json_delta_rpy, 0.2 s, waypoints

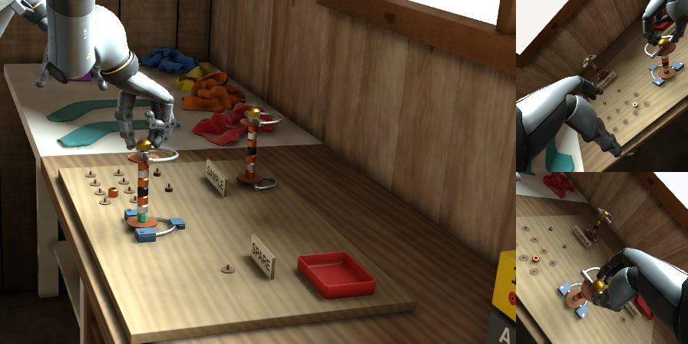R 516 49 193, -2 0 -100, 96 28 -2, 29, tips 17 24 123, 26 70 124, 6 69 124, -13 41 65. L 442 300 240, -1 0 -100, -99 16 1, 96, tips 17 13 122, 29 -106 123, 6 -107 125, -18 -107 121. Base. Camera 116 -1359 630, 39 87 -32, 92 -39 7

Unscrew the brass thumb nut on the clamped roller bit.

{"right": {"position": {"x": 1.1, "y": 2.7, "z": 1.0}, "rotation": {"roll": -0.3, "pitch": -0.3, "yaw": -26.8}, "thumb": {"thumb_x": -0.3, "thumb_y": -0.3, "thumb_z": 0.0}, "index": {"index_x": -0.4, "index_y": -0.5, "index_z": 0.9}, "middle": {"middle_x": 0.0, "middle_y": -0.5, "middle_z": -0.1}, "ring": {"ring_x": -0.2, "ring_y": 0.1, "ring_z": 0.1}}, "left": {"position": {"x": -0.3, "y": 1.3, "z": 0.1}, "rotation": {"roll": -0.1, "pitch": 0.0, "yaw": 0.0}}, "base": {"forward": -0.2, "left": 0.0, "turn_left": 0.0}}
